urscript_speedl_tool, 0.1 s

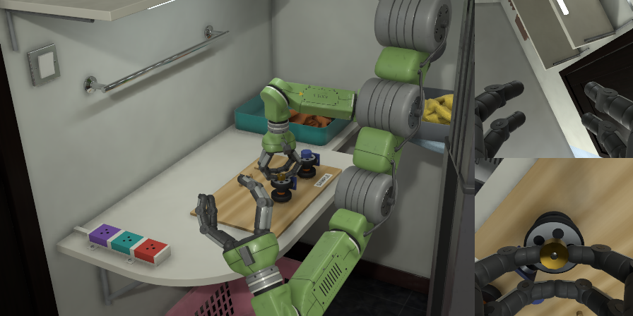R 83 860 1618, 0 100 0, -96 0 -26, 18, tips 19 -16 130, 18 18 130, -18 5 129, -18 -5 129. L -43 543 972, -36 -73 58, -89 45 1, 61, tips 19 39 147, 18 -39 147, -18 -39 147, -18 39 147. Base. Camera 1697, -2 44 90, 100 4 0

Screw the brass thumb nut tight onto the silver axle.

speedl(in_tool([-0.004, -0.002, -0.002, 0.01, -0.01, 0.21]), a=5) # right
rq_move(248) # right
set_thumb([0.000, 0.000, 0.000]) # right
set_index([0.000, 0.000, 0.000]) # right
set_middle([0.000, 0.000, 0.000]) # right
set_ring([0.000, 0.000, 0.000]) # right
speedl(in_tool([0.000, 0.000, 0.000, 0.00, 0.00, 0.00]), a=5) # left
rq_move(130) # left
set_thumb([0.000, 0.000, 0.000]) # left
set_index([0.000, 0.000, 0.000]) # left
set_middle([0.000, 0.000, 0.000]) # left
set_ring([0.000, 0.000, 0.000]) # left
set_base([0.000, 0.000, 0.00])
